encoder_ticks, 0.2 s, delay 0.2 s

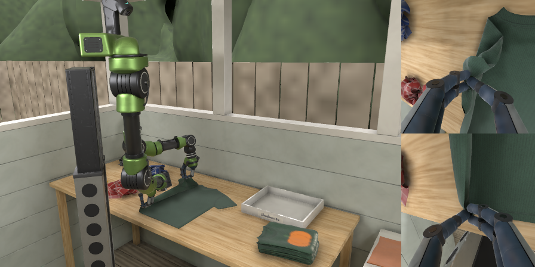R joints -64 -7 78 71 -61 82, 113 178 849, -27 33 -91, 58 -70 -42, 0, tips 0 -6 146, 12 7 146, -12 6 146. L joints 23 -5 96 15 -87 106, 383 381 900, -27 32 -91, 58 -70 -42, 0, tips 0 6 146, 12 -5 147, -12 -5 147. Torso joints 799. Base. Camera 53 -1507 1659, 22 94 -25, 97 -23 -2
1318,1972,2939,2858,1360,2982,0,0,-6,146,12,7,146,-12,6,146,2311,1994,3136,2215,1063,3254,0,0,6,146,12,-5,147,-12,-5,147,799,0,0,2048

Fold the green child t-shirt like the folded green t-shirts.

1337,1972,2920,2901,1342,2938,0,0,18,132,12,-11,137,-12,-11,138,2343,1985,3168,2199,1027,3230,0,0,-17,132,12,14,137,-12,13,137,799,0,0,2048
